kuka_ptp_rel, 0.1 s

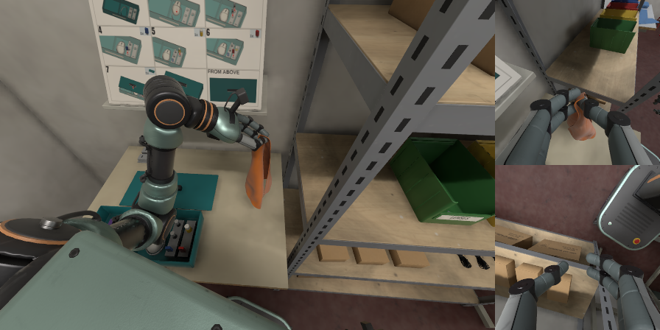R joints -45 4 135 -1 -80 -121, 222 -257 775, 17 -5 -98, -55 83 -14, 26, tips 0 -22 145, 12 21 147, -12 21 146. L joints 25 17 139 54 -106 81, 477 135 1159, 55 -57 -61, -76 -64 -8, 0, tips 0 7 146, 12 -4 148, -12 -4 147. Torso joints 733. Base. Head 22 50. Camera 126 29 1490, 59 24 -77, 37 -93 0

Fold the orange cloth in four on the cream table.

R: PTP_REL {A1 -0.22, A2 -0.10, A3 0.12, A4 -0.09, A5 0.16, A6 -0.06}
R: GRIP(26.1)
L: PTP_REL {A1 -0.07, A2 0.32, A3 0.25, A4 0.26, A5 0.16, A6 0.28}
SET_base({forward -11.3, left -1.2, turn_left 0.59})
